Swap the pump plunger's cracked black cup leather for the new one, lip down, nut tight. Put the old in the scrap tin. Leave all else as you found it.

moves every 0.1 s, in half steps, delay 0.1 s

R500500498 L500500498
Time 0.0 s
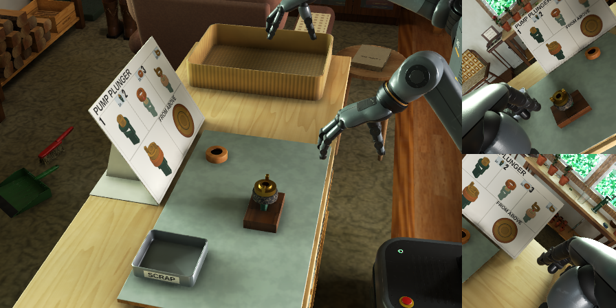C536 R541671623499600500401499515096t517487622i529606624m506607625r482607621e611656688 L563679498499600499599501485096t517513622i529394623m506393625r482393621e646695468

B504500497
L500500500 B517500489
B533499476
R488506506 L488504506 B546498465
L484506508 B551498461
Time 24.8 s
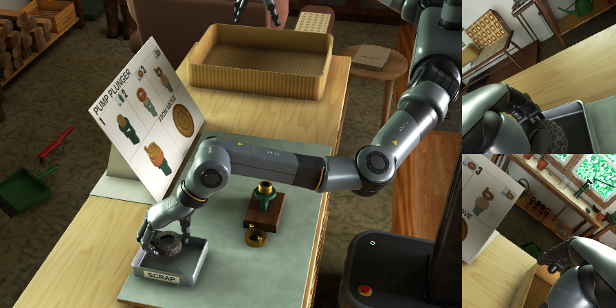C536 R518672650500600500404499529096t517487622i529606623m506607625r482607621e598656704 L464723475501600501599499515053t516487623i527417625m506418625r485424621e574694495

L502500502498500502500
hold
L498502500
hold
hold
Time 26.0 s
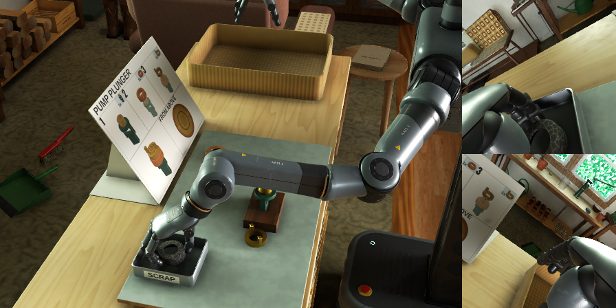C536 R518672650500600500404499529096t517487622i529606623m506607625r482607621e598656704 L465732475500600500599500515053t516487623i527417625m506418625r485424621e577698494

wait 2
Lt502483498m500507499
Lt502487499i499508500m500505499
Lt500496500i500503500m500502500
L500502500t500501500i500499500m500499500r500499500
Lt500501500i500499500m500499500r500498500
L500498500t500502500i500498500m500498500r500497500
L500472500t500502500i500498500m500498500r500497500
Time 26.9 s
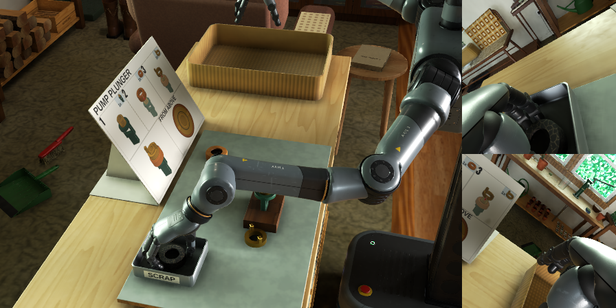C536 R519672650500600500404499529096t517487622i529606623m506607625r482607621e598656704 L466734475500600500599500515057t516489623i527416625m506417625r485423621e577699494

L500446504t500504500i500496500m500496500r500496500
L505440524t500504500i500498500m500498500r500496500
L511450548t500502500i500499500r499493500
L516466570i500501500
L519480587t501500500
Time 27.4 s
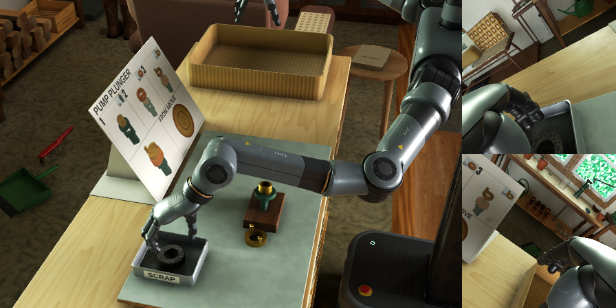C536 R518672650500600500404499529096t517487622i529606623m506607625r482607621e598656704 L467723480500600500599500515064t516493624i527413625m506413625r484417621e578697492

L521490597e514510494
L523496599
L523500599
L521504601
L521506599
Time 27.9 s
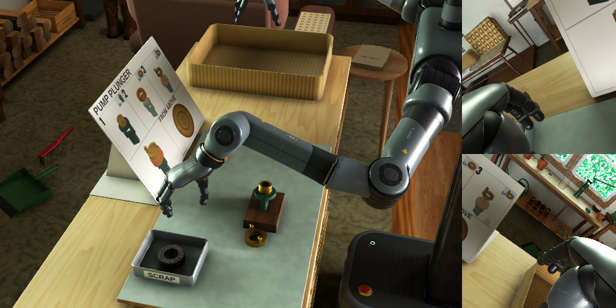C536 R519672650500600500404500529096t517487622i529606623m506607625r482607621e598657704 L473720506500600499599501515064t517493624i527413625m506413625r484414621e582700491

L523508599
L523508599
L521510599
L521510599
L523512599500500498500
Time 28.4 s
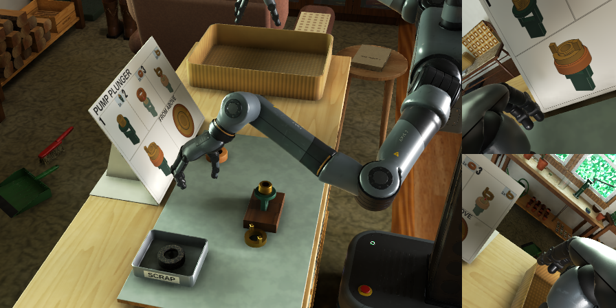C536 R519672650500600500404499529096t517487622i529606623m506607625r482607621e598657704 L479722534499600500599501516064t517493624i527413625m506413625r484414621e579705496

L523514599
L521514599e475512535
L521514597
L523514595
L521514587
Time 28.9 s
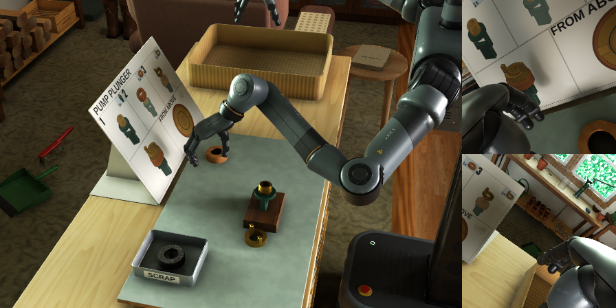C536 R518672650500600500404499529096t517487622i529606623m506607625r482607621e598656704 L485726561500600499599500516064t517493624i527413625m506413625r484414621e572710506

L516512572
L509508540
L504502514
hold
hold
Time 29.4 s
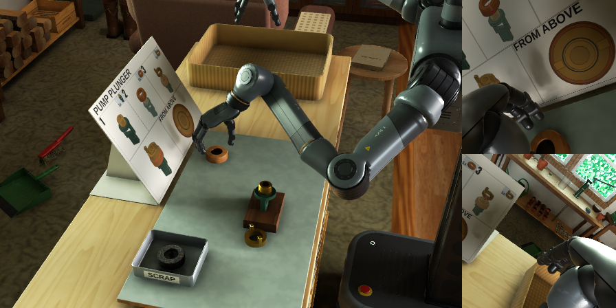C536 R518672650500600500404499529096t517487622i529606623m506607625r482607621e598656704 L488729576500600500599500516064t517493624i527413625m506413625r484414621e567713514

L500510490t500502500i500498500m500498500r500497500
L499520482
L500530486m500498500
L500532494
L500524500
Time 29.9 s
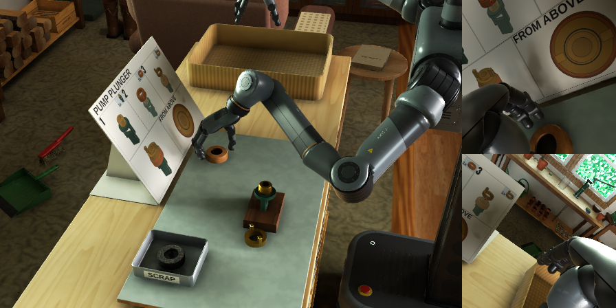C536 R518672650500600500404499529096t517487622i529606623m506607625r482607621e598656704 L488732573500600500599500516067t517495624i527412625m506412625r484411621e570714512

hold
L502500500
hold
Lt500497500i500503500m500503500r500502500
L502496500t500495500i500505500m500505500r501508500
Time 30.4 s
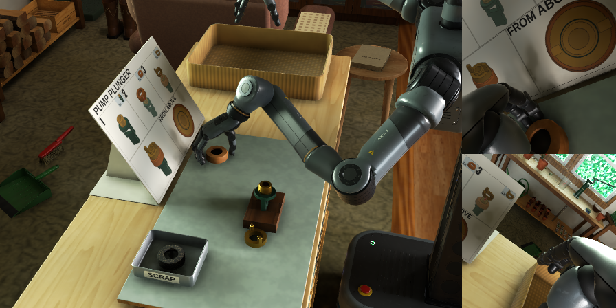C536 R518672650500600500404499529096t517487622i529606623m506607625r482607621e598656704 L488736573500600500599500516067t517495624i527411625m506411625r484411621e571715512

L502494502t500495500i500505500m500505500r501510500
L502494502t500495500i500505500m500505500r500505500
Lt500496500i500505500m500505500r500503500
Lt500499500i500501500m500501500r500503500
L500496498t501488500i500506500m500502500
